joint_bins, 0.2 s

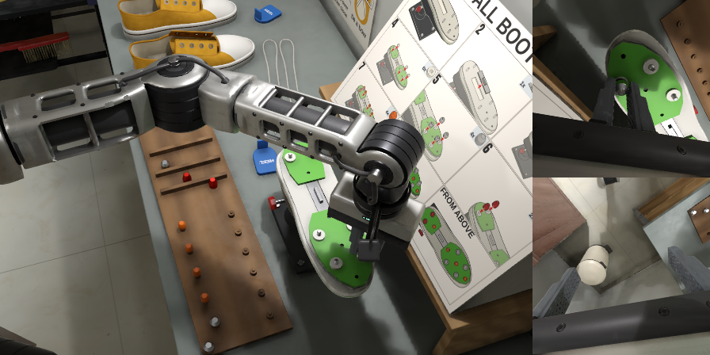R joints 127 34 -89 111 -53 99 -100, 321 -98 355, 0 0 -100, 0 100 0, 110. L joints 90 31 -80 58 -95 98 -87, 579 244 181, 0 0 -100, -91 41 0, 16. Torso joints 358. Base. Camera 474 -176 873, -5 61 -79, 100 9 0

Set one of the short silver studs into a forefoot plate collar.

128 128 128 128 128 128 128 255 129 129 127 130 129 126 40 1 128 128 128 128
